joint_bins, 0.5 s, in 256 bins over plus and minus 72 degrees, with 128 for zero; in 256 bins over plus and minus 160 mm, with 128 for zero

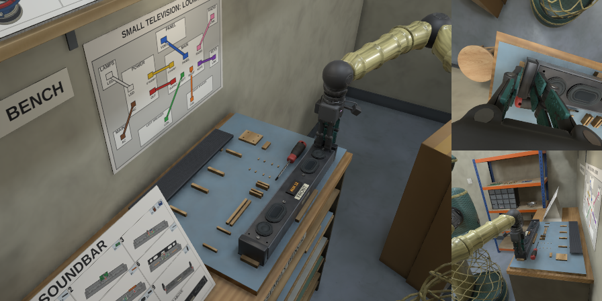R joints 117 80 65 133 95 88 -106, 513 -376 92, 0 1 -100, 38 92 1, 27. Torso joints 569. Base. Camera 631 727 897, 15 -77 -62, -98 -18 -1

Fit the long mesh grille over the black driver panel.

126 118 133 116 132 128 148 89 129 128 128 128
